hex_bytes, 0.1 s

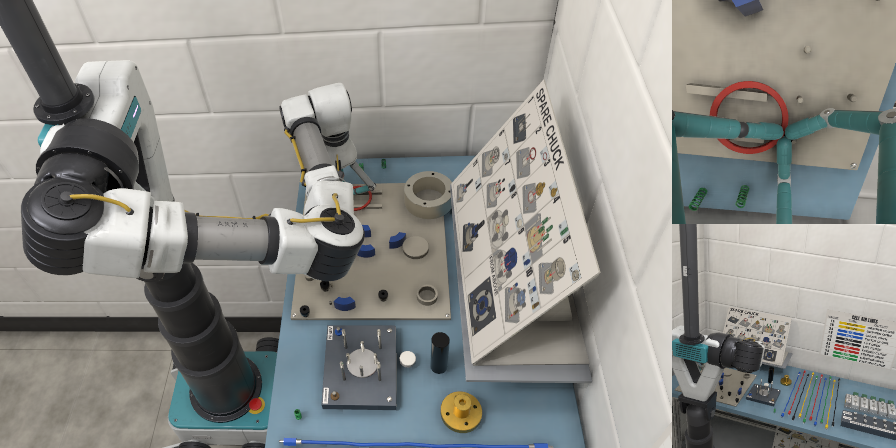R -83 1091 989, 0 100 0, -89 0 45, 4, tips 0 -8 166, 7 5 167, -8 5 167. Base. Camera 1073, -7 76 64, 100 9 0

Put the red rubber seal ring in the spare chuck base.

8077FD7AD800800800FFF800800800800800800800800800800800800
